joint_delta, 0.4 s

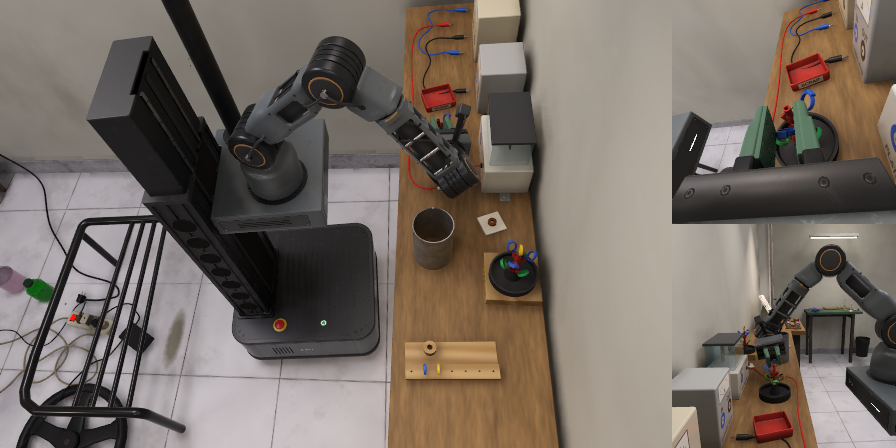R joints 18 38 105 63 92 43, 473 40 106, -9 97 -24, 99 5 -16, 21. Torso joints 462. Base. Camera 376 -771 1028, -13 52 -84, 99 1 -15

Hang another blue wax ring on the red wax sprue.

R499500500501500500508
